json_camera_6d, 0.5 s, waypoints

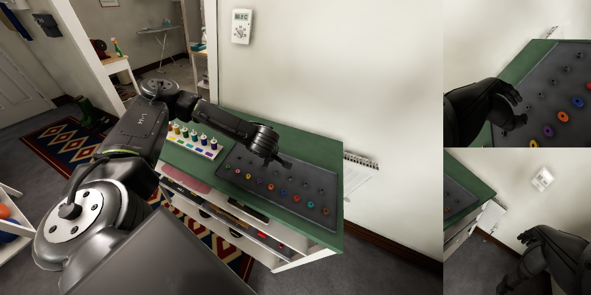R 535 254 136, 0 70 72, 61 -57 55, 81, tips 13 -10 103, 18 89 104, 3 90 105, -11 90 102, -24 88 86. L 175 55 557, 1 69 73, -59 59 -55, 23, tips 13 -23 103, 20 -59 105, 5 -59 104, -8 -34 55, -18 -33 49. Base. Head 38 46. Camera 558, 0 -70 -72
{"right": {"position": [0.535, 0.254, 0.136], "rotation": [-0.790, -0.439, 0.427, 0.613, -0.566, 0.551], "gripper": 0.081, "thumb": [0.013, -0.010, 0.103], "index": [0.018, 0.089, 0.104], "middle": [0.003, 0.090, 0.105], "ring": [-0.011, 0.090, 0.102], "little": [-0.024, 0.088, 0.086]}, "left": {"position": [0.175, 0.055, 0.557], "rotation": [0.808, 0.421, -0.412, -0.589, 0.594, -0.548], "gripper": 0.023, "thumb": [0.013, -0.023, 0.103], "index": [0.020, -0.059, 0.105], "middle": [0.005, -0.059, 0.104], "ring": [-0.008, -0.034, 0.055], "little": [-0.018, -0.033, 0.049]}, "base": [0.000, 0.000, 0.000], "head": [0.660, 0.800]}

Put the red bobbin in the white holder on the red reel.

{"right": {"position": [0.535, 0.254, 0.136], "rotation": [-0.791, -0.439, 0.427, 0.612, -0.567, 0.551], "gripper": 0.081, "thumb": [0.013, -0.010, 0.103], "index": [0.018, 0.089, 0.104], "middle": [0.003, 0.090, 0.105], "ring": [-0.011, 0.090, 0.102], "little": [-0.024, 0.088, 0.086]}, "left": {"position": [0.275, 0.119, 0.509], "rotation": [0.727, 0.490, -0.482, -0.687, 0.526, -0.501], "gripper": 0.032, "thumb": [0.013, -0.016, 0.104], "index": [0.020, -0.061, 0.105], "middle": [0.005, -0.062, 0.105], "ring": [-0.008, -0.034, 0.056], "little": [-0.018, -0.033, 0.050]}, "base": [0.000, 0.000, -0.001], "head": [0.658, 0.800]}
